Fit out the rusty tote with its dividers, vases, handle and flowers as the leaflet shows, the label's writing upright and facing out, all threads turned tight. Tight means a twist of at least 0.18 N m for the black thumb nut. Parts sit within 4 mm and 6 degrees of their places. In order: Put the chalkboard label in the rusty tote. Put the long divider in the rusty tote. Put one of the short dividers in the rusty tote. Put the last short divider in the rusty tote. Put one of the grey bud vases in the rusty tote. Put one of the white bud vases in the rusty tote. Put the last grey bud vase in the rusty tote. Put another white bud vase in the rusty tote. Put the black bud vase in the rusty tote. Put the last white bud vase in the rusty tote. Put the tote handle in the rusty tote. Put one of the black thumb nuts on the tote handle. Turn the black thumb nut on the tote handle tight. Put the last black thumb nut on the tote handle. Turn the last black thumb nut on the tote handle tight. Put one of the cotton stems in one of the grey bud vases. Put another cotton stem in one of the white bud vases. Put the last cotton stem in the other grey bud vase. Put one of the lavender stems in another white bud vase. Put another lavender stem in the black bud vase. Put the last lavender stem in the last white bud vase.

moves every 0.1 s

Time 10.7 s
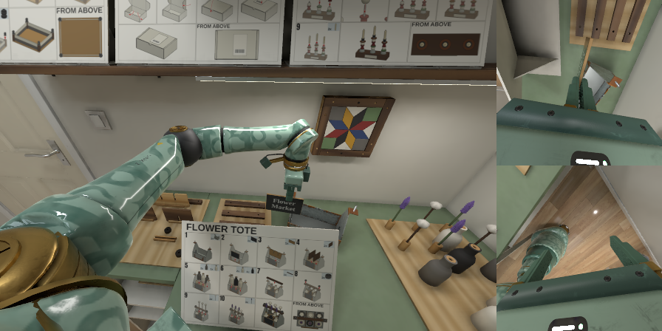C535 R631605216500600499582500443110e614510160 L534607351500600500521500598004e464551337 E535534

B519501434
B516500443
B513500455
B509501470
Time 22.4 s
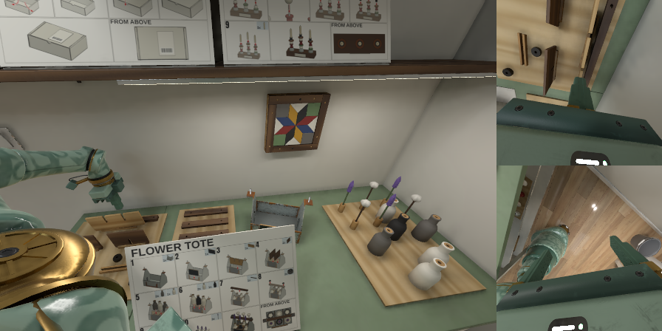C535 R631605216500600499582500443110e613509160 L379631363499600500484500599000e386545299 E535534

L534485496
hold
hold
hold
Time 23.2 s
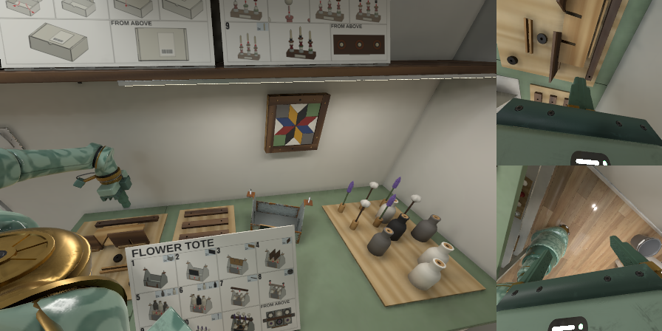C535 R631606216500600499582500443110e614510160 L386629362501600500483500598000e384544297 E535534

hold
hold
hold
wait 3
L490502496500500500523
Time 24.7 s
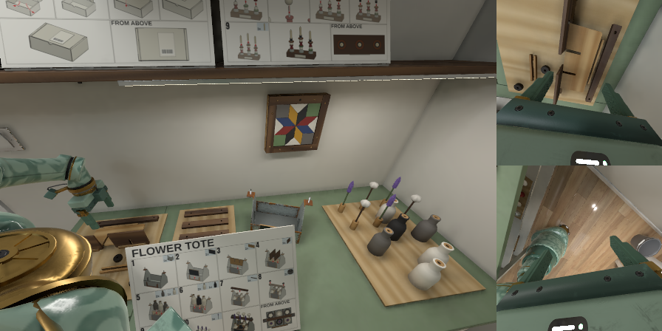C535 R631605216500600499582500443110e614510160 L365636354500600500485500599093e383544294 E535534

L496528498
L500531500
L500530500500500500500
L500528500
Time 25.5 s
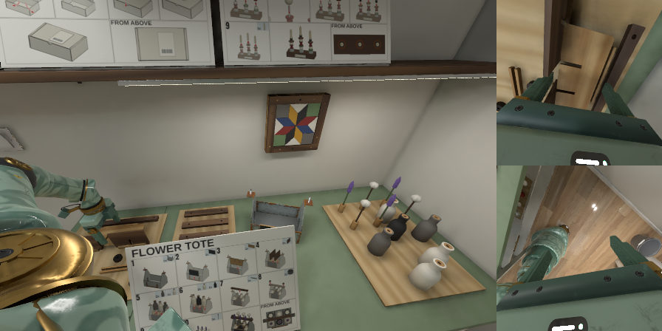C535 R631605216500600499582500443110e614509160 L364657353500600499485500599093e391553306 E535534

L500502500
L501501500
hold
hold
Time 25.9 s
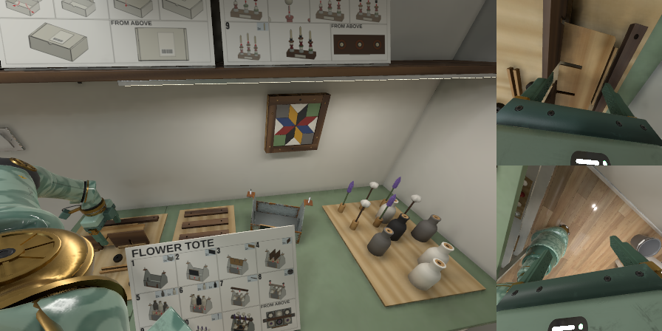C535 R631605216500600499582500443110e614509160 L364657353499600500485500599093e391554307 E535534

hold
L500506500
L500513500500500499500
L500514500
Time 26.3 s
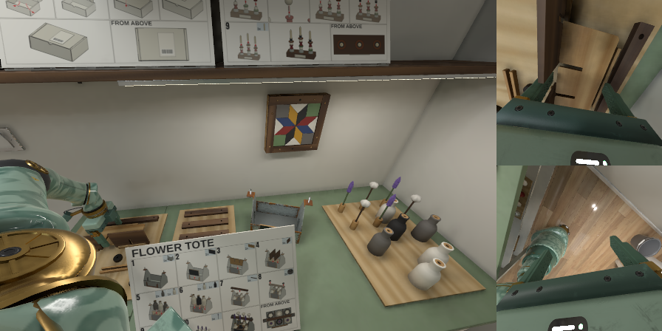C535 R631606216500600499582500443110e614509160 L364661353500600499485501599093e393556309 E535534

L500511500
L499507499
hold
L500502499
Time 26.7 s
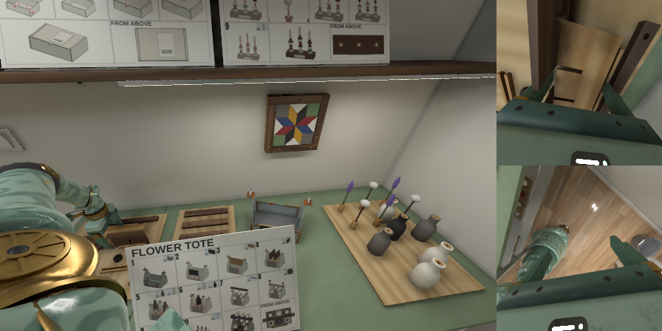C535 R631606216500600499582500443110e613510160 L364663353500600500486500599093e395559311 E535534

hold
L500502499
L500502499499500499483
hold
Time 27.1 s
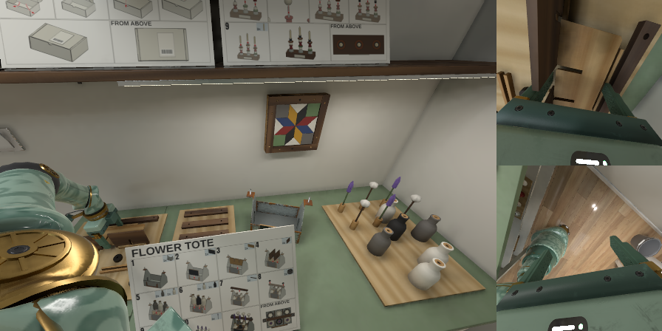C535 R631606216500600499582500443110e614510160 L364663353501600501486499599083e394559311 E535534

L500502499499500500500
hold
hold
hold
R499500500500501500500 L500502499499500500490
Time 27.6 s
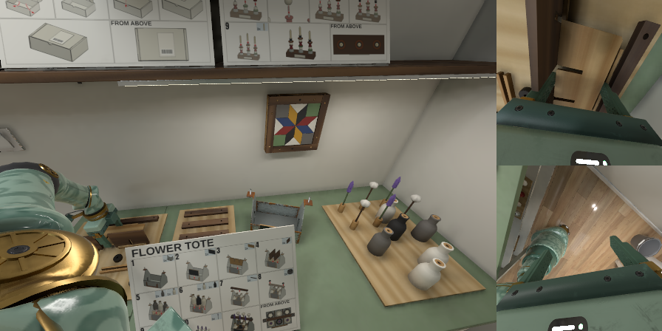C535 R631606216500600499582500443110e614510160 L364663353500600501486499599083e394558311 E535534

R498502500502506503500
R495505501504516507500
R491508504507527512500
R487512508509537519500
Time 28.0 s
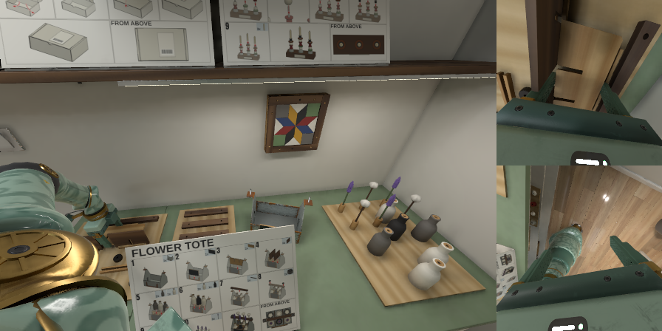C535 R628609217487599509560515422110e614514156 L364663353501600501486499599083e394558311 E535534

R483515514510545526500e505539479
R479516524509550534500e507548482
R476515536507553541500e508555488
R474512547503553549500e510560498
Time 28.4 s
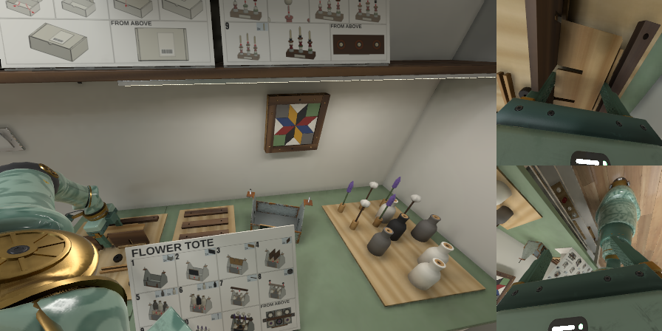C535 R619615230456580541476534409110e617533149 L364663353500600501486499599083e394558311 E535534

R473507557499549556500e511562509
R473501565495543561500e513561522
R473497571490536563500e512556532
R473492574485527562500e513547545
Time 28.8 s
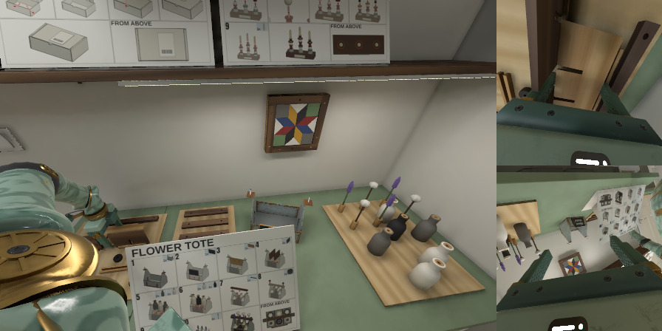C535 R609616254437541566423482438110e622559157 L364663354500600501486499599083e394558311 E535534

R473491573482519560500e511538552
R475488570480513555500e509527556
R476488564478508548500e507516556
R478488557478504540500e505507554
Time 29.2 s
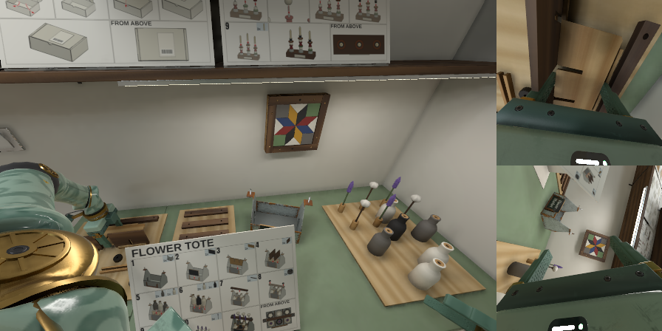C535 R597611287431506572465410474110e626572181 L364663353500600501486499599083e394558310 E535534

R481489549480502532500e502501547
R485491540483502525500e500499538
R488494529487501518500e500496529
R492496519491501511500e500496520
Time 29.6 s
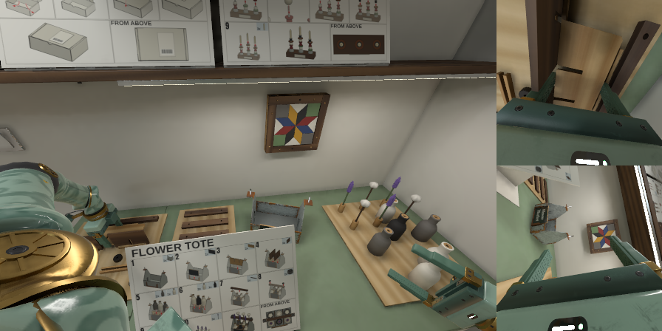C535 R591608302431500573498400498110e626571199 L364663353500600501486499599083e394558310 E535534

R497497509496501505500e500497509
hold
R499500500500500500500
hold
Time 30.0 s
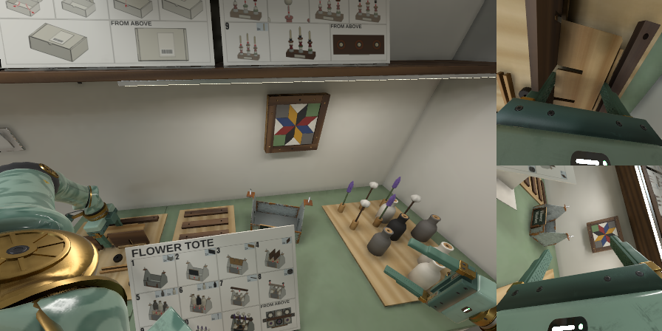C535 R590608304432500573500400500110e626571201 L364663353500600501486499599083e394558311 E535534

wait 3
R499499500
hold
hold
R499499500500500500460 L500495500
R499499500500500500460 L500487501
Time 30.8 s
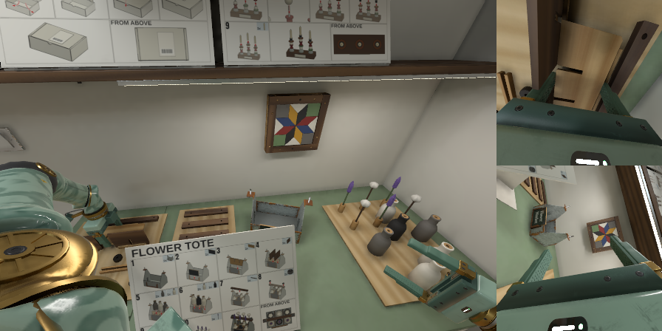C535 R590607303432500573500400500110e627571201 L364662353500600501486499599083e394558310 E535534

R500499500500500500460 L500475502
L500465502
L500461502
R499500499500500500460e500500500 L500460502e486481480
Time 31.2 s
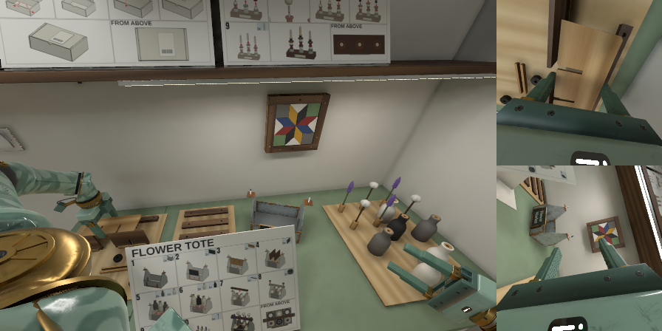C535 R590607304432500573500400500059e627571201 L364648354501600500486500599083e388550302 E535534

R499500500500500500470e500500499 L504459502
L512460502
L527466502
L542475501499501500500
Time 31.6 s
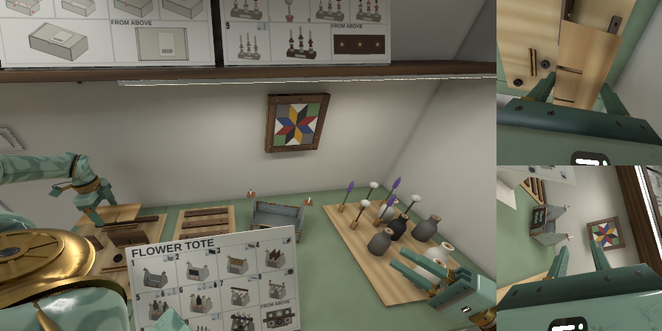C535 R590607304432500573500400500040e627571201 L372632356500600500486500599083e383542294 E535534

L550481501
L553483501
L553483501
L553483501500501500500
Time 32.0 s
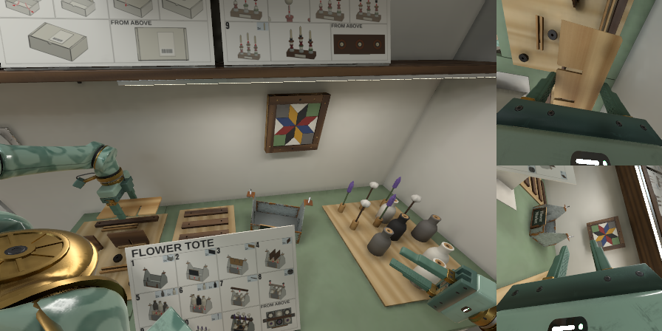C535 R590607304432500573500400500040e627571201 L395625356500600500487500599083e383538293 E535534

L553484501
L554485501499501499500
L553486501499502499500
L553487501499503500500
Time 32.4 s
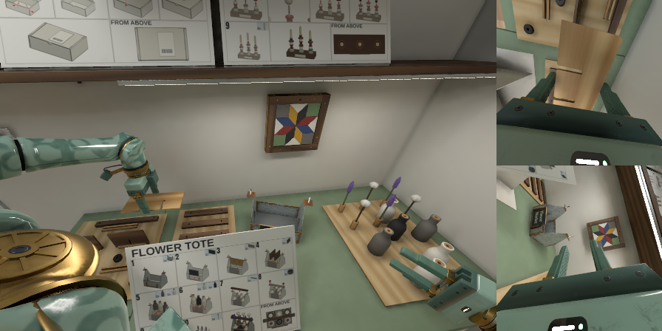C535 R590607304432500573500400500040e627571201 L415619357500600499489501599083e385539297 E535534

L553488502500504500500
L553488502500504499500
L554489502500505499500
L554491502500506500500
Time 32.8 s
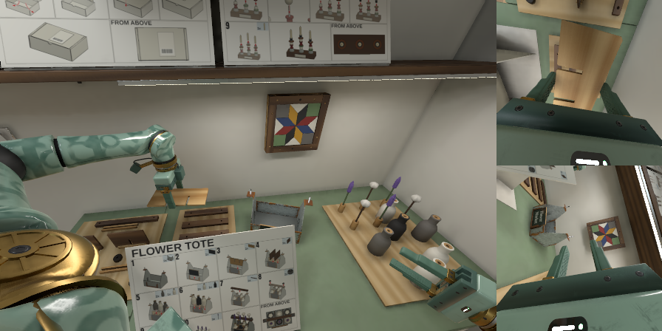C535 R590607304432500573500400500040e627571201 L441614358500600499496501600083e390545306 E535534

L554492502500507500500
L554493503500508500500e528518529
L555493503500508500500
L555493503500509499500
